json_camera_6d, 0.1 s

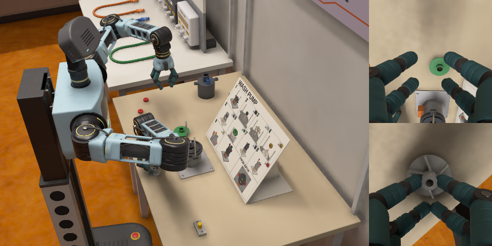R -136 175 1805, 4 79 62, -55 53 -64, 13, tips 19 -16 131, 19 14 131, -19 7 128, -19 -7 128. L -83 -169 1938, 4 78 62, 95 -23 22, 29, tips 19 23 131, 19 -23 131, -19 -23 131, -19 22 131. Base. Camera 1277, -4 -78 -62
{"right": {"position": [-0.136, 0.175, 1.805], "rotation": [0.833, 0.315, -0.455, -0.552, 0.533, -0.641], "gripper": 0.013, "thumb": [0.019, -0.016, 0.131], "index": [0.019, 0.014, 0.131], "middle": [-0.019, 0.007, 0.128], "ring": [-0.019, -0.007, 0.128]}, "left": {"position": [-0.083, -0.169, 1.938], "rotation": [-0.315, -0.580, 0.751, 0.948, -0.228, 0.221], "gripper": 0.029, "thumb": [0.019, 0.023, 0.131], "index": [0.019, -0.023, 0.131], "middle": [-0.019, -0.023, 0.131], "ring": [-0.019, 0.022, 0.131]}, "base": [0.000, 0.000, 0.000]}

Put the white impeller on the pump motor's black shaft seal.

{"right": {"position": [-0.137, 0.159, 1.792], "rotation": [0.838, 0.312, -0.448, -0.544, 0.542, -0.641], "gripper": 0.000, "thumb": [0.019, -0.011, 0.129], "index": [0.019, 0.006, 0.128], "middle": [-0.019, 0.005, 0.128], "ring": [-0.019, -0.005, 0.128]}, "left": {"position": [-0.083, -0.169, 1.938], "rotation": [-0.315, -0.580, 0.751, 0.948, -0.228, 0.221], "gripper": 0.029, "thumb": [0.019, 0.024, 0.131], "index": [0.019, -0.023, 0.131], "middle": [-0.019, -0.023, 0.131], "ring": [-0.019, 0.022, 0.131]}, "base": [0.000, 0.000, 0.000]}
